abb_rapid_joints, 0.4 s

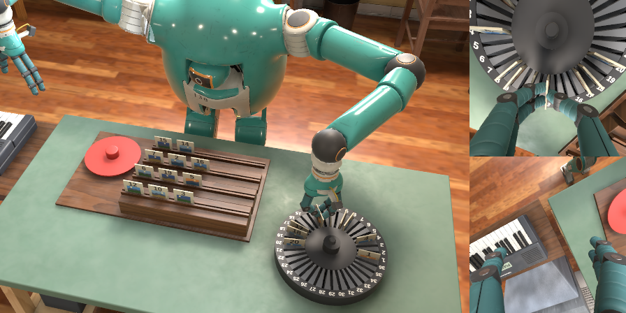R joints -48 83 90 114 -74 105 131, 272 -522 192, 0 0 -100, 48 88 0, 126, tips 0 -75 146, 12 74 147, -12 74 147. L joints 103 80 -76 97 -83 88 -27, 523 318 64, -5 3 -100, 38 -93 -5, 0, tips 0 5 144, 12 -8 146, -12 -8 145. Torso joints 388. Base. Camera 1322 217 1039, -70 -9 -71, -14 99 0
T_ROB_R: MoveAbsJ [-47.7,83.3,90.2,114.2,-73.9,105.0,130.9], vmax, fine, tool0;
T_ROB_R: g_MoveTo 126.1;
T_ROB_R: Set_thumb [0.0,-74.9,145.6];
T_ROB_R: Set_index [11.5,73.7,146.7];
T_ROB_R: Set_middle [-11.5,73.7,146.7];
T_ROB_L: MoveAbsJ [102.8,79.5,-75.6,96.9,-83.0,87.5,-27.0], vmax, fine, tool0;
T_ROB_L: g_MoveTo 0.0;
T_ROB_L: Set_thumb [0.0,5.5,144.3];
T_ROB_L: Set_index [11.5,-7.8,145.7];
T_ROB_L: Set_middle [-11.5,-8.1,145.5];
Set_torso [388.1];
Set_base [0.0,0.0,0.0];

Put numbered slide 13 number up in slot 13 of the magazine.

T_ROB_R: MoveAbsJ [-47.8,83.3,90.0,114.3,-74.1,104.8,130.9], vmax, fine, tool0;
T_ROB_R: Set_index [11.5,73.6,146.8];
T_ROB_R: Set_middle [-11.5,73.6,146.8];
T_ROB_L: MoveAbsJ [102.3,80.0,-76.1,98.7,-84.5,85.6,-25.6], vmax, fine, tool0;
T_ROB_L: g_MoveTo 0.3;
T_ROB_L: Set_thumb [0.0,-23.9,123.4];
T_ROB_L: Set_index [11.5,15.7,132.3];
T_ROB_L: Set_middle [-11.5,15.9,132.5];
Set_torso [389.3];
Set_base [-0.1,0.2,0.0];
